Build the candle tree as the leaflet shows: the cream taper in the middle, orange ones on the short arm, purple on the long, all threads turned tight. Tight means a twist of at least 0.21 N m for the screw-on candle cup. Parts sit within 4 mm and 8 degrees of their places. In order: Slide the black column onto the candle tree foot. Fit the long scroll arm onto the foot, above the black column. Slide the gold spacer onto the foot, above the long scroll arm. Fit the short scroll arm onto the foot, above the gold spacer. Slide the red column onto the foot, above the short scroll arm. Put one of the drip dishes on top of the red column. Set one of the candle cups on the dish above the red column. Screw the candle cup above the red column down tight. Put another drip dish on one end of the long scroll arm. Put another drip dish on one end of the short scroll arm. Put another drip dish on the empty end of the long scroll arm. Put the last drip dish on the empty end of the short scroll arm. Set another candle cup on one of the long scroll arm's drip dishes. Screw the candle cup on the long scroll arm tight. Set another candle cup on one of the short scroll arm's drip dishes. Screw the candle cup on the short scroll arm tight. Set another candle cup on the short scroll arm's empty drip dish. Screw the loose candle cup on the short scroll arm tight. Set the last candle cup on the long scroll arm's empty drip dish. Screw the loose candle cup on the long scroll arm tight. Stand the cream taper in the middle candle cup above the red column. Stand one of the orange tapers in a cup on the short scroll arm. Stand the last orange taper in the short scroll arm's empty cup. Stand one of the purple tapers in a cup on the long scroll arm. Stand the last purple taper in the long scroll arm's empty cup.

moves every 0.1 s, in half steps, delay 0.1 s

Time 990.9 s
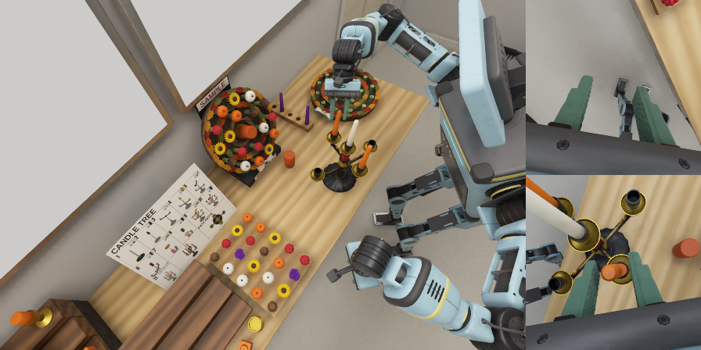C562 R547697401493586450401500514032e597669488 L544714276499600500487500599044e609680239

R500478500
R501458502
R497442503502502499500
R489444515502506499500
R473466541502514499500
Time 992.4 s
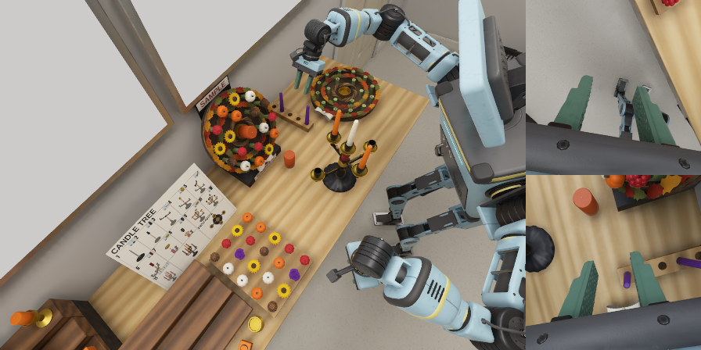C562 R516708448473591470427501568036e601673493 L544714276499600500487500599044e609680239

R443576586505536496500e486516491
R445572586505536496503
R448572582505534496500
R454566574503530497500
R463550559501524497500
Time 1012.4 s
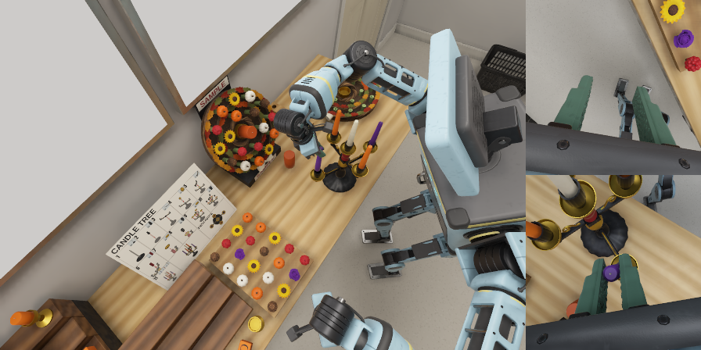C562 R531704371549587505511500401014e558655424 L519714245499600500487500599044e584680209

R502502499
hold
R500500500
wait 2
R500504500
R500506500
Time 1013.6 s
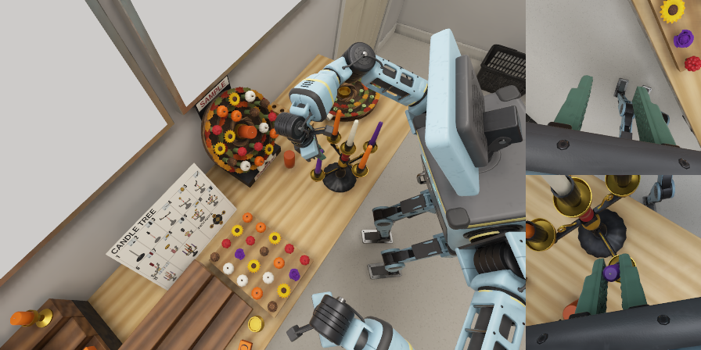C562 R531707370550587505511499401014e557657424 L519714245499600500487500599044e584680209

R500508500
R500508500
R500510500
R500510500
R500510500
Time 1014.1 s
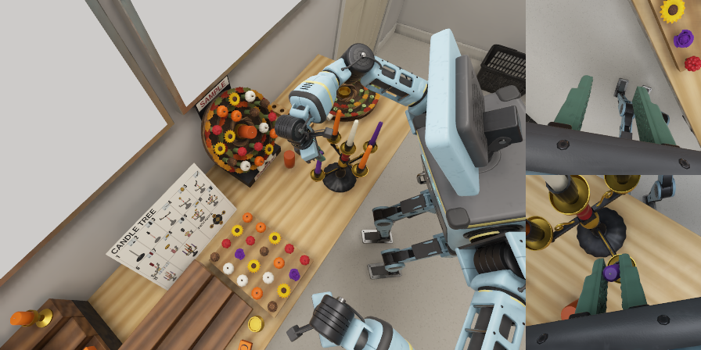C562 R531710370549587505511500401014e557658424 L519714245499600500487500599044e584680208

R500508500
R500504500
hold
hold
R500502500500500500518
hold
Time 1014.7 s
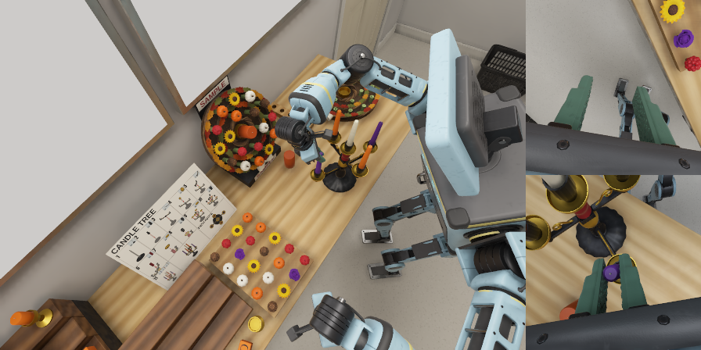C562 R531711370549587505511499401014e556659424 L519714245499600500487500599044e584680208

hold
hold
R500490500
R500474500e506482493
R500454500
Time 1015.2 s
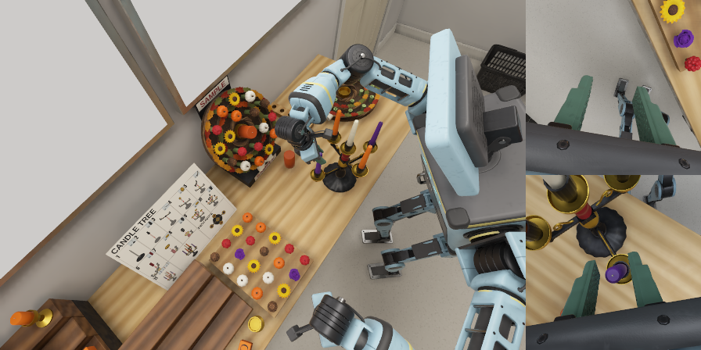C562 R531710370550587505511499401032e556659424 L519714245499600500487500599044e584680209

R501440502
R502446516501506502500
R504468537500514506500
R506488564500522511500e536486570
R506498592499530515500e551490594
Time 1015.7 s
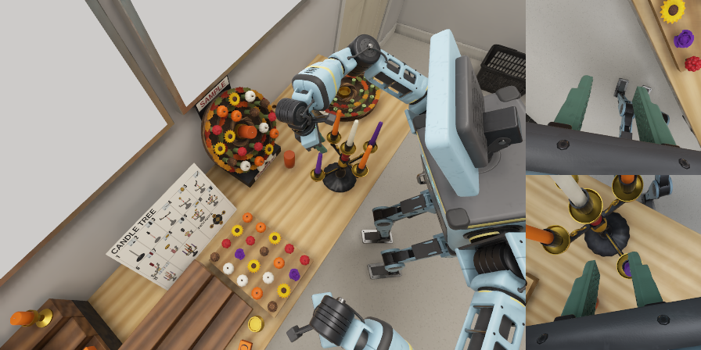C562 R532698376547588502504500400032e560653427 L519714245499600500487500599044e584680208

R508502609502536516500e561498603
R507502613502538516500e566506599
R507502611505538518500e572512592
R507504611507538517500e568528585
R507502613507540517500e565540580
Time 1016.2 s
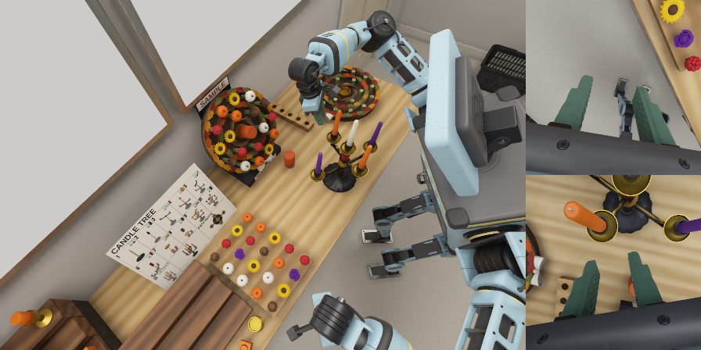C562 R533699406530595491470500405032e578653454 L519714245500600500487500599044e584680209

R506502616508540516500
R506502616510538515500e562546560
R506500616511538513500e558546550
R508502609511534511500e548544539
R507502594511530511500e539538530
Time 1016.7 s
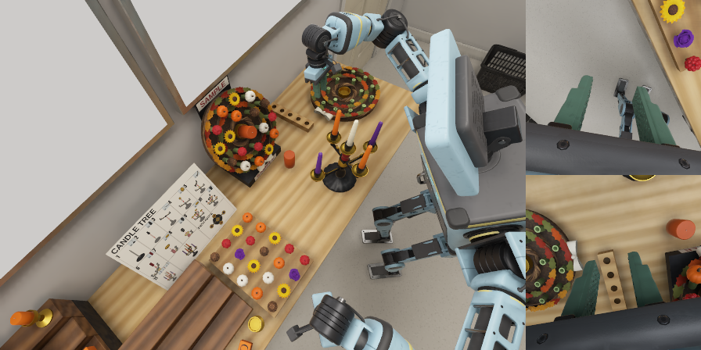C562 R535699437512599490437500423032e595665472 L519714245499600500487500599044e584680208

R504502571509524507500
R502500544506514504500
R500500522503508503500
R501500508
hold
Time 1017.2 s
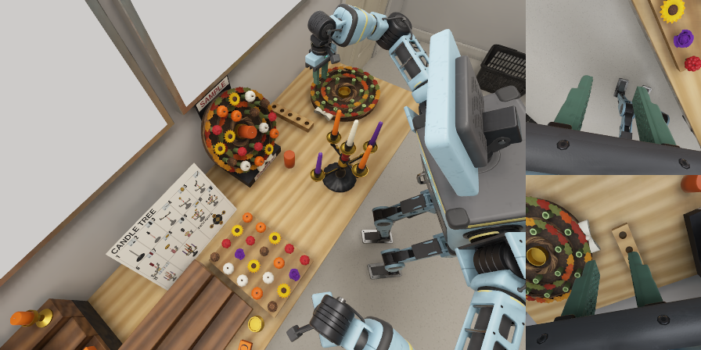C562 R536699452505600494425500434032e602671477 L519714245499600500487500599044e584680208

hold
hold
hold
hold
hold
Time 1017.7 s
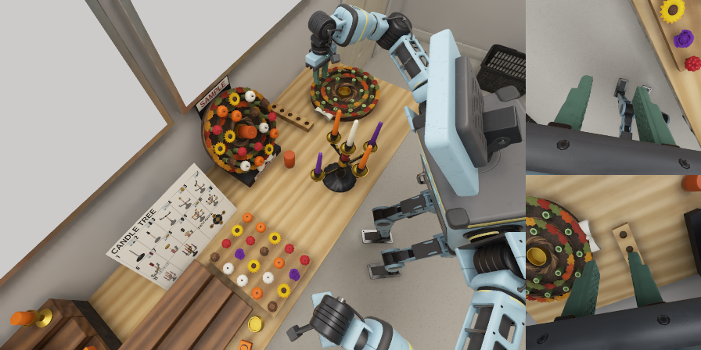C562 R536699452505600495425500434032e602671477 L519714245499600500487500599044e584680209

hold
hold
hold
hold
hold
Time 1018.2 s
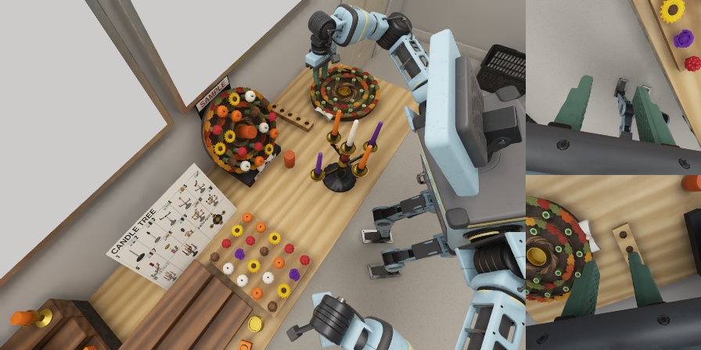C562 R536699452505600495425500434032e602671477 L519714245499600500487500599044e584680209

done
